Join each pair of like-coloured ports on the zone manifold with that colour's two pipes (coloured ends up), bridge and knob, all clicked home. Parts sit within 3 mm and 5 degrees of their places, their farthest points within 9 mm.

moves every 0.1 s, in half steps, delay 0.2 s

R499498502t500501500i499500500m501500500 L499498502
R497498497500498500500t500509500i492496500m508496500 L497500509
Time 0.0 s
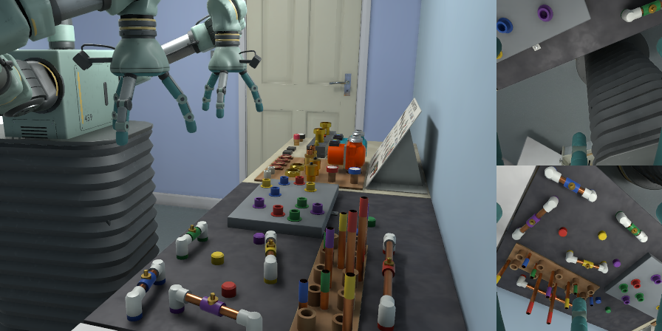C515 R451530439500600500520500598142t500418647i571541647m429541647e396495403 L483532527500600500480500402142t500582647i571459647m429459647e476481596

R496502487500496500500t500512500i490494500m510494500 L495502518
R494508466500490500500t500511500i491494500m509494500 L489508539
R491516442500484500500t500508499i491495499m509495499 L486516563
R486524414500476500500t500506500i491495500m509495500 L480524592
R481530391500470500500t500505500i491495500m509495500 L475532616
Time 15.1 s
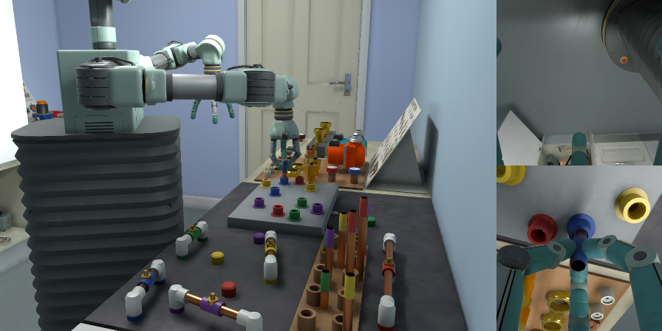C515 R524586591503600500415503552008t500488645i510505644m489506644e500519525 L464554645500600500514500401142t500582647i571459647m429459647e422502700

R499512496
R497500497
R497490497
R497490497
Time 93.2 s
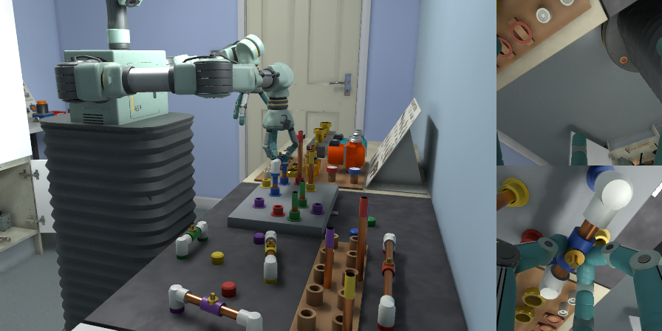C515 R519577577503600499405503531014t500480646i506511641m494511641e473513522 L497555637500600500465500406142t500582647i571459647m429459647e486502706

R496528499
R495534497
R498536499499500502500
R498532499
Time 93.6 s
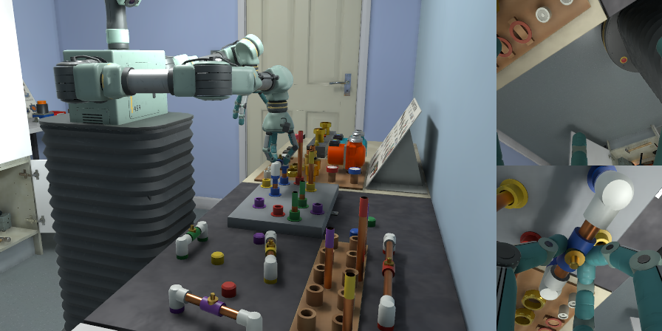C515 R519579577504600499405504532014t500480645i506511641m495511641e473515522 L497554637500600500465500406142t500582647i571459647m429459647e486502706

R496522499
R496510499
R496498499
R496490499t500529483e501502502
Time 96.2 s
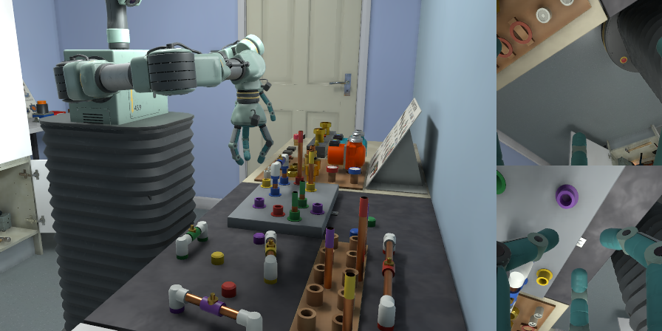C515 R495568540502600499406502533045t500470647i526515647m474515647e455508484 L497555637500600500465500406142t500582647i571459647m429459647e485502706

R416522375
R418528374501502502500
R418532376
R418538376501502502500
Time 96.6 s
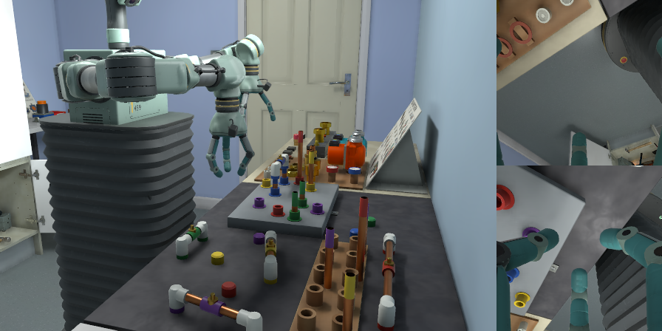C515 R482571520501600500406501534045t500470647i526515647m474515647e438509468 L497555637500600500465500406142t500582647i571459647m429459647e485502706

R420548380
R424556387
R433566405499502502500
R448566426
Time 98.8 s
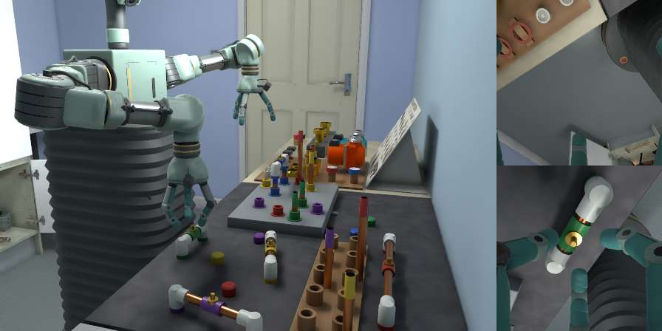C515 R461591488500600500407500536045t500470647i526515647m474515647e403519451 L497555637500600500465500406142t500582647i571459647m429459647e485502706

R500540500t500505500i496497500m504497500
R498534501t500506500i495497500m505497500
R498522501i495497500m505497500
Rt500506500i495497500m505497500
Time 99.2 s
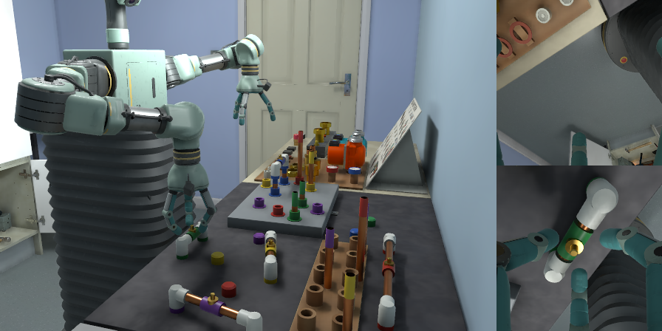C515 R462595488500600500407500536043t500470647i526515647m474515647e403522451 L497555637500600500465500406142t500582647i571459647m429459647e485502706

Rt500506500i495497500m505497500
R498500501t500501500i497499500m505497500
Rt500505498i493496497m507496497
Rt500515493i481488490m518489490
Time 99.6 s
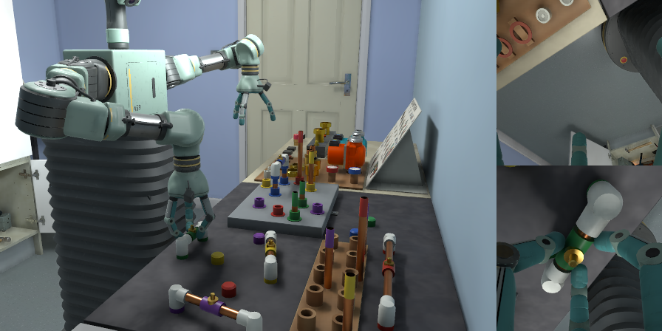C515 R462598488501600500407500536031t500477648i520512648m480512648e403523451 L497555637500600500465500406142t500582647i571459647m429459647e485502706

Rt500525487i473483481m528484481
Rt500526486i473482480m529482479
Rt500527486
Ri482484485m517483485
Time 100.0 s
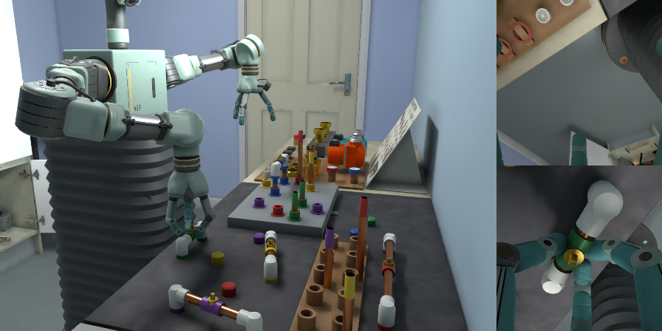C515 R462599488501600500407500536015t500478646i508510642m493510642e403523451 L497555637500600500465500406142t500582647i571459647m429459647e485502706

hold
hold
R499484502
R503466503
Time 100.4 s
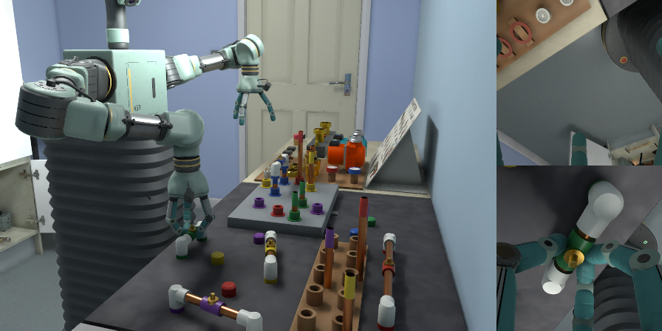C515 R462599488501600500407501536014t500479646i507510642m495511642e403523451 L497555637500600500465500406142t500582647i571459647m429459647e485502706

R518436511
R534412521
R557398535
R575398546500498500500
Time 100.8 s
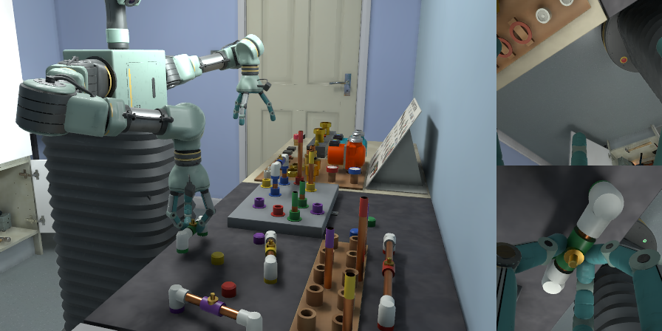C515 R463594489501600500407500536014t500479646i507511642m495511642e403522451 L497555637500600500465500406142t500582647i571459647m429459647e485502706

R590410554
R600422560499496498500
R607434564
R610444567
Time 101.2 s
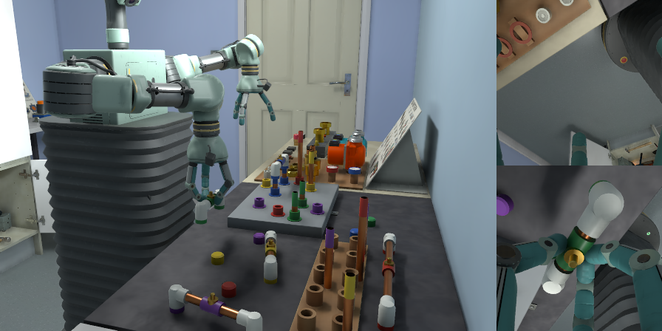C515 R472580494500600500406500535014t500479646i507511642m495511642e414515454 L497555637500600500465500406142t500582647i571459647m429459647e485502706

R613454568499498498500
R615464569499496498500
R618472571
R620480570499496496500
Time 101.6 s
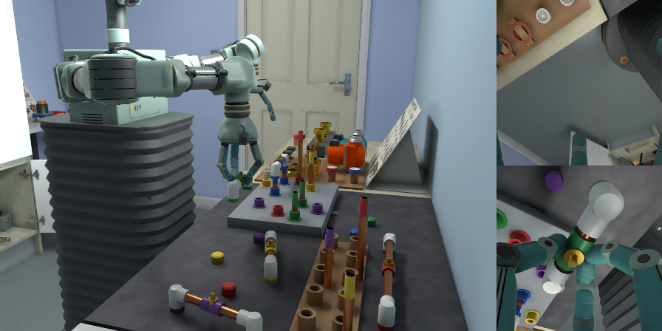C515 R492571506501600500406501534014t500479646i507511642m495511642e432510463 L497555637500600500465500406142t500582647i571459647m429459647e485502706

R620486570499496496500
R617492569
R605500562
R590504554499498496500
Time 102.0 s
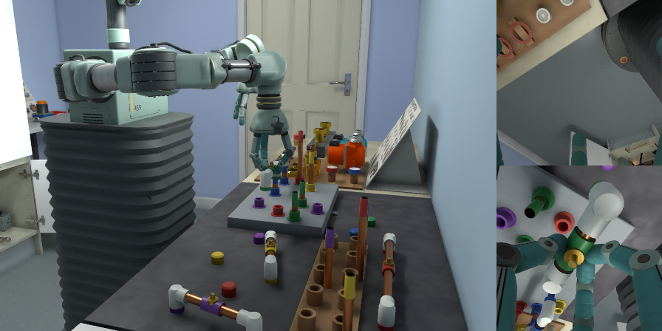C515 R511568517502600500405502532014t500479646i507511642m495511642e448507476 L497555637500600500465500406142t500582647i571459647m429459647e485502706

R564510539
R541510525
R521508513
hold
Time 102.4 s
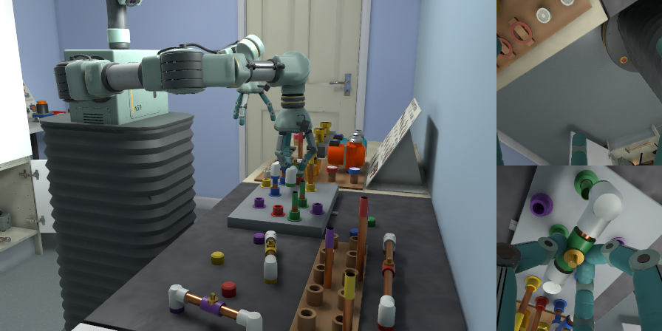C515 R525569525503600499405503531014t500479646i507511642m495511642e460508491 L498555637500600500465500406142t500582647i571459647m429459647e485502706

hold
hold
hold
hold
hold
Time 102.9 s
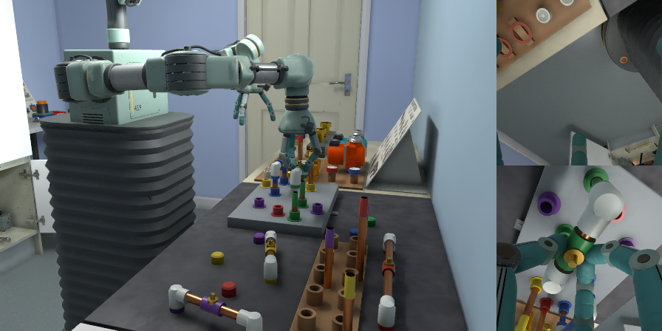C515 R527570526503600499405503531014t500479646i507511642m495511642e462509494 L497555637500600500465500406142t500582647i571459647m429459647e485501706

R495496497
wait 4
R496504499501500498500
R496512499501500496500
R496518499
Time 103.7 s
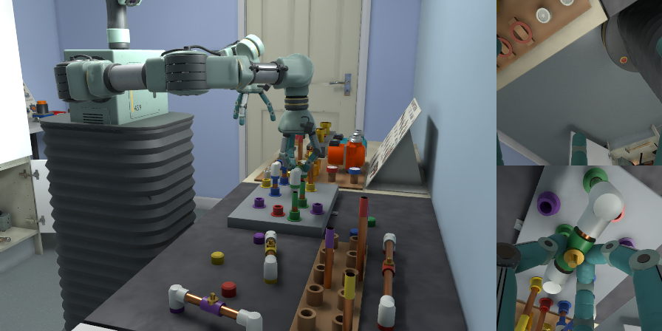C515 R527570526503600499405503531014t500479646i507511642m495511642e462509494 L497555637500600500465500406142t500582647i571459647m429459647e485502706

R498518499
R498520499
R498524499
hold
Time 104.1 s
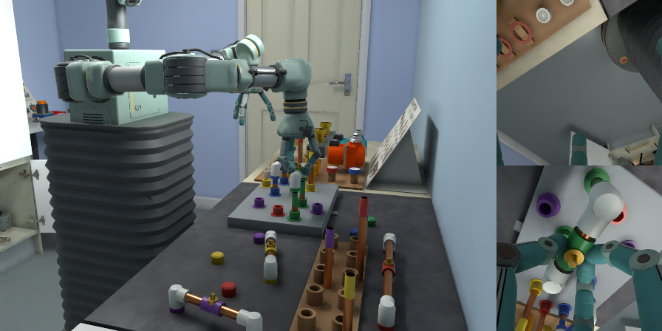C515 R527573526505600499405505531014t500479646i507511642m495511642e461511493 L497555637500600500465500406142t500582647i571459647m429459647e485502706

R496510499
hold
hold
hold
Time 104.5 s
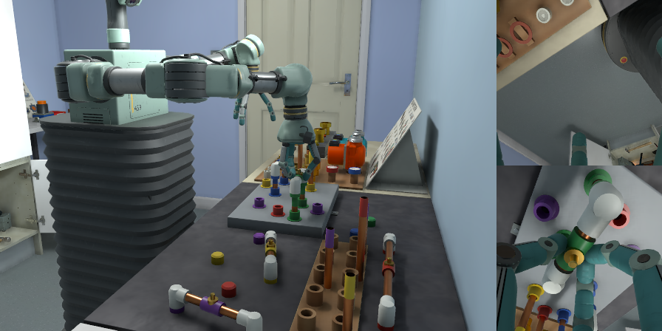C515 R527576526505600499405505531014t500479646i507511642m495511642e462513493 L497555637500600500465500406142t500582647i571459647m429459647e485502706

R498508499t500528484i479481481m519481482
R498516499t500530482i477480479m522480479
R498526499t500531481i477480478
R498528499i477480478
R496530499
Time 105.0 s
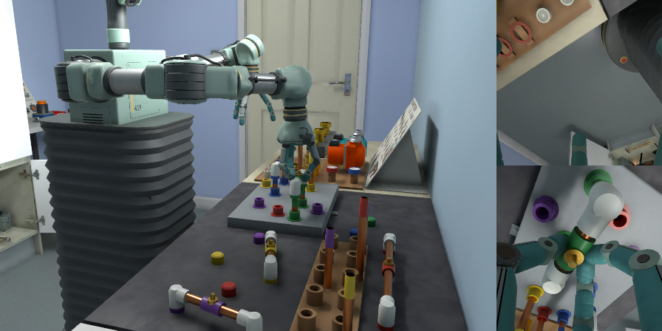C515 R527577526505600499405505531014t500479646i506510642m495511642e462514493 L497555637500600500465500406142t500582647i571459647m429459647e485502706

R496536499
R496536499t500530482
hold
R496522499
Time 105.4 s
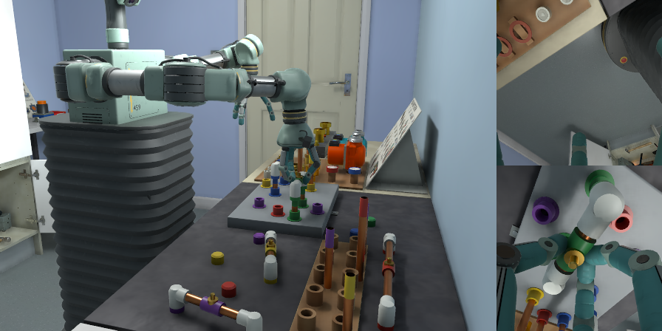C515 R527579526507600499405506531014t500480646i506511642m495511641e462515493 L497554637500600500465500406142t500582647i571459647m429459647e485502706

R496512499
R496500499
R496490499
R496488499
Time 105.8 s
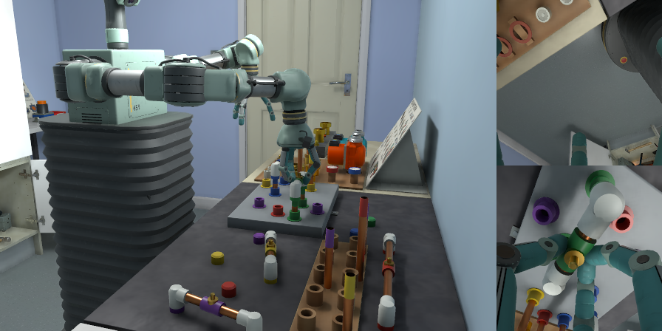C515 R527579526506600499405506531014t500480645i506511641m495511641e462515493 L497555637500600500465500406142t500582647i571459647m429459647e486502705

Rm521479479
hold
hold
R496492499t500527485i479483482m520484482
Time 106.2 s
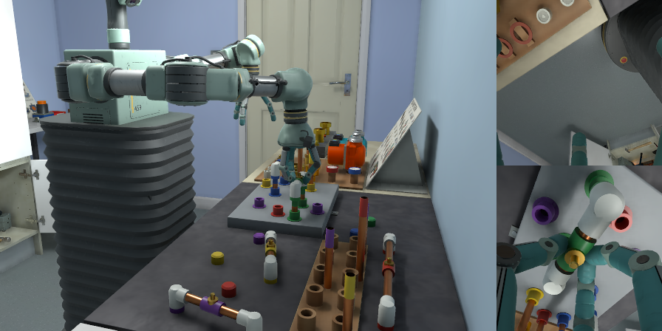C515 R527578526505600499405505531014t500480645i506511642m495511642e462514493 L498555637500600500465500406142t500582647i571459647m429459647e485502706

R496494499t500514493i493492494m507492494
Rt500497500i510502503m489503503
R496492499t500491501i517506504m482507505
R496480499t500491501i518506505m482507505
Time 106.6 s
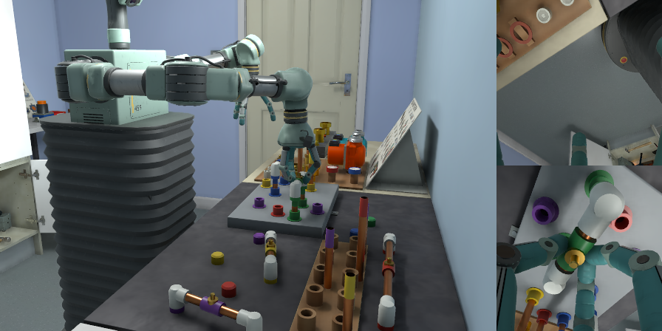C515 R527578526505600499405505531015t500480646i506511642m495512642e462514493 L497555637500600500465500406142t500582647i571459647m429459647e485502706

R496464499t500493501i517502503m484502503
R498438499t500498500i507500501m493498501
R498420499
R498420499t500501500i499499500
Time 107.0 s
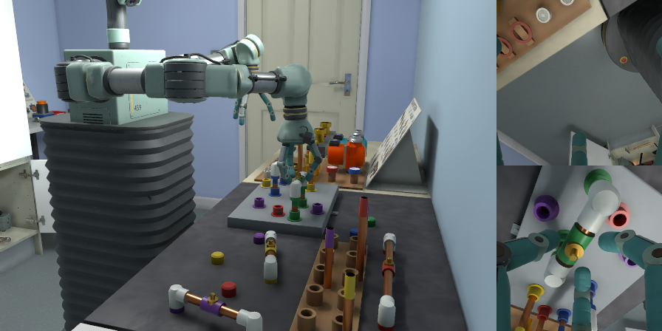C515 R527575526505600499405505531043t500470647i525515647m476516647e462513493 L497555637500600500465500406142t500582647i571459647m429459647e485502706

R496436499
R496462499
hold
hold
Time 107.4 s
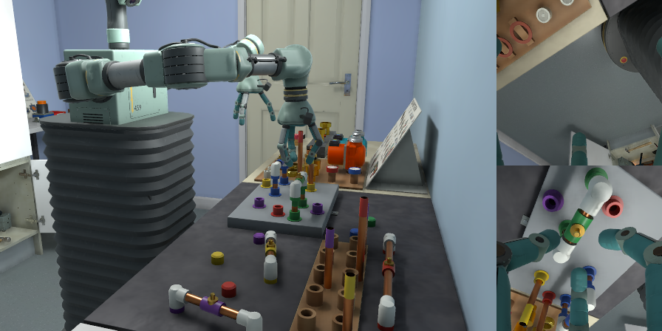C515 R527564526505600499405505531042t500471647i525514647m475514647e461505493 L497555637500600500465500406142t500582647i571459647m429459647e485502706

hold
hold
R496496499 B500499501
B500495507
B500487520
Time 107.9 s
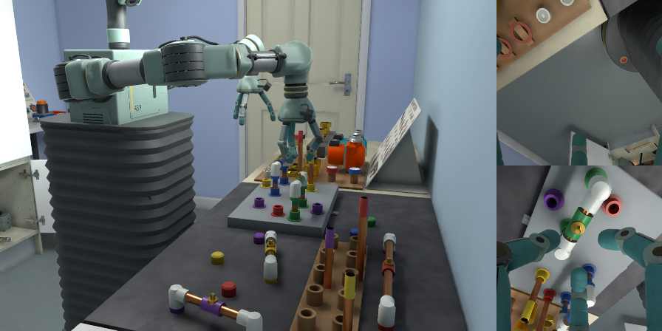C515 R527563526505600499405505531042t500471647i525514647m475514647e461504493 L497555637500600500465500406142t500582647i571459647m429459647e485502706

B500476535
B501466550
B501458562
B502452572
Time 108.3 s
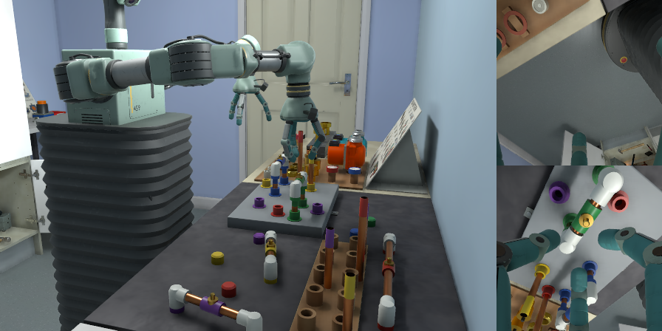C515 R529563529505600499403505524042t500471647i525514647m475514647e464504492 L493555639500600500472500404142t500582647i571459647m429459647e479501706

B503447578
B503445581
B503445581
B503448577
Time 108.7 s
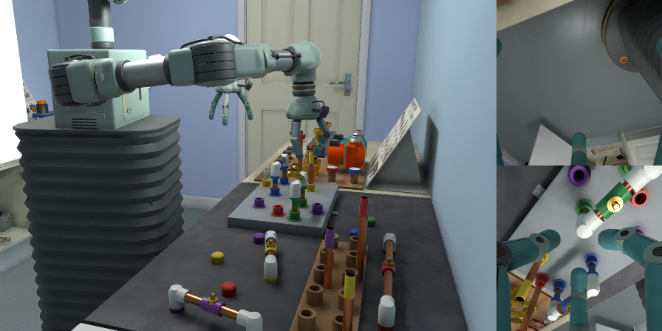C515 R534562538505600501400505505042t500471647i525514647m475514647e477504490 L476554638500600500491500400142t500582647i571459647m429459647e452501702

B503452571
B502458562
B501466551
B500476537
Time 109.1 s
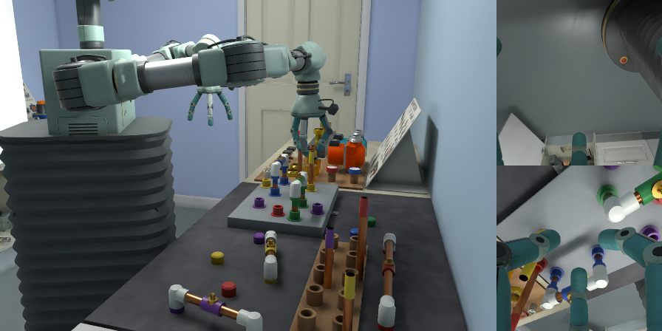C515 R538563549505600502401505484042t500471647i525514647m475514647e492504490 L461555635500600500512500401142t500582647i571459647m429459647e422502692

B500486521
hold
hold
hold
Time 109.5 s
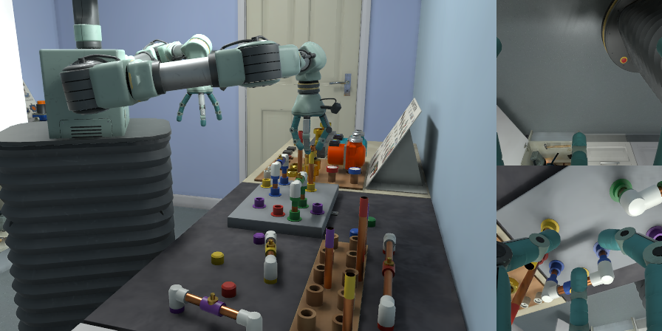C515 R538563554505600502403505475042t500471647i525514647m475514647e500504492 L454554632500600500521500402142t500582647i571459647m429459647e407502685

hold
hold
hold
hold
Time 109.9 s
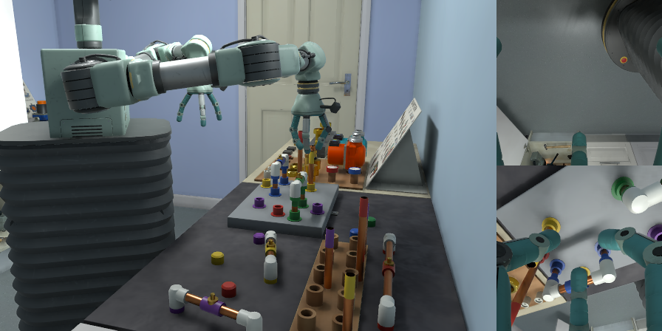C515 R538563555505600502403505475042t500471647i525514647m475514647e500504492 L454555633500600500521500402142t500582647i571459647m429459647e407502685

hold
hold
R498488486500502500500
R497480470500504500500t500504500i496498500m504498500
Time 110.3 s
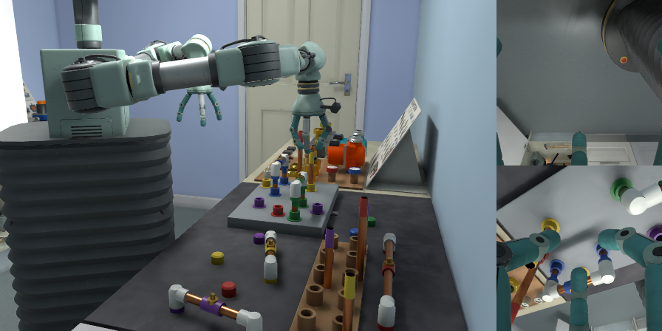C515 R538563554505600502403505475042t500471647i525514647m475514647e500504492 L454555633500600500521500402142t500582647i571459647m429459647e407502684

R497472434500508500500t500505500
R493470402500512500500t500505500i495497500m505498500
R493472375501516502500t500501500i498499500m502499500
R492476358501518502500t500508497i489494496m511494496
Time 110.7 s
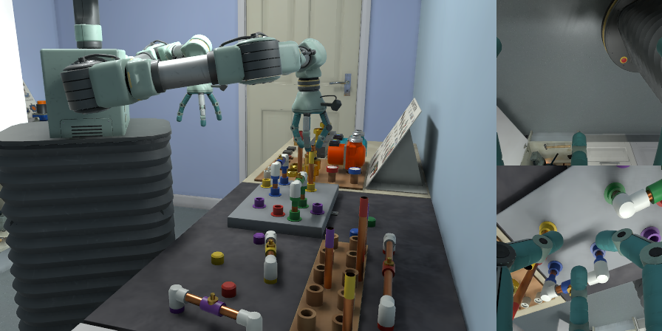C515 R538560549505600502403505478035t500475647i522513647m478513647e500502488 L454555633500600500521500402142t500582647i571459647m429459647e407502684

R493480354501518502500t500502500i498499500m502499500
R492484350499518502500t500507497i491495496m509495496
R492488352499518502500t500498502i503502502m497502502
R492490350499520502500t500498501
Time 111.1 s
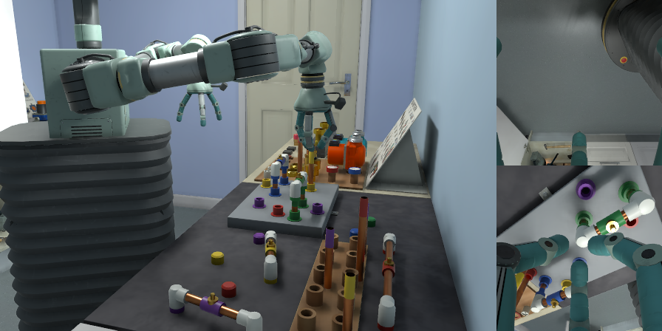C515 R537557528504600502401505487022t500480645i516509645m484510645e497500470 L454555632500600500521500402142t500582647i571459647m429459647e407502684

R491492352499520502500i505503502
R490494350499520502500
R492496350498518501500
R492498350500518500500
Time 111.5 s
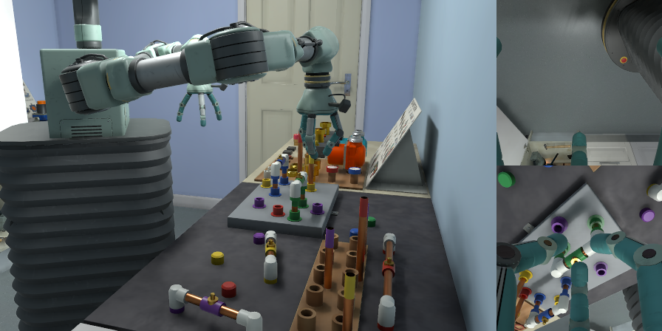C515 R537555505503600501400503497027t500478646i518511646m482511647e490500452 L454555633500600500521500402142t500582647i571459647m429459647e407502684

R492500352500518500500
R492500352501520502500
R492502352499520502500
R492502352499520502500
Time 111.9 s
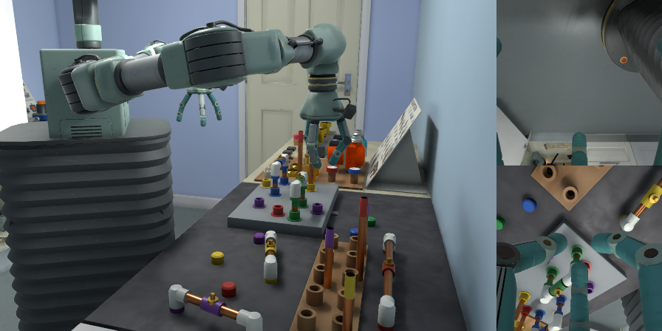C515 R536555482503600501400503507027t500478646i519511646m481511647e481500437 L454555632500600500521500402142t500582647i571459647m429459647e407502684

R492506352499520502500
R492506352498518501500
R491510352498518501500
R491512352498518501500
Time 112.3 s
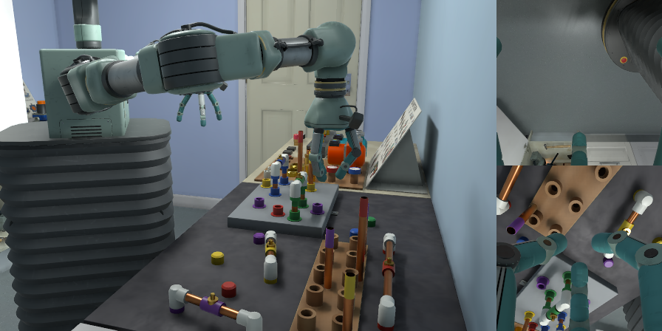C515 R535556459502600501402502518028t500478646i519511646m481511647e473502426 L454555632500600500521500402142t500582647i571459647m429459647e407502684

R491514354501520502500
R491516354501520502500
R492518356500520500500
R492522356498518501500
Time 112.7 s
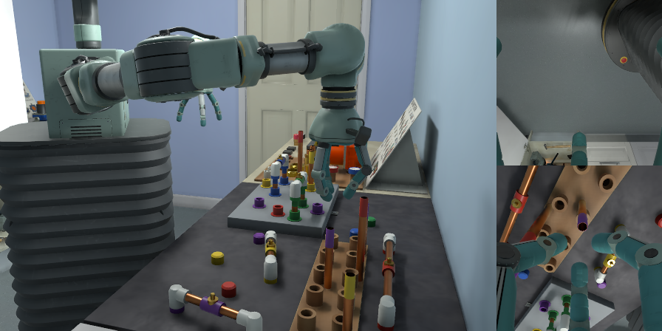C515 R534559436501600500404501528028t500478646i519511646m481511647e465504419 L454555632500600500521500402142t500582647i571459647m429459647e407502684

R492528358498518501500
R492534362498518501500
R492542377498516501500
R494544399498514501500
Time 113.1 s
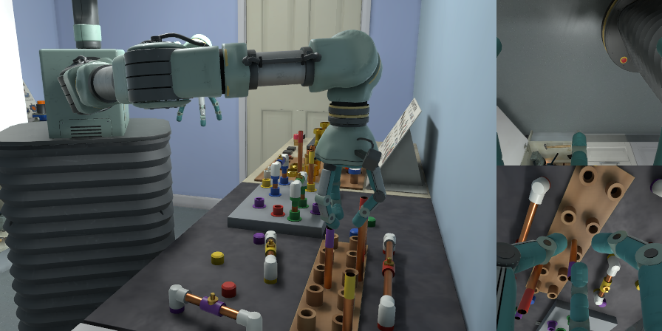C515 R533563413500600501407500537028t500478646i519511646m481511647e462506416 L454555632500600500521500402142t500582647i571459647m429459647e407502684

R494540431
R496532459
R497520482
hold
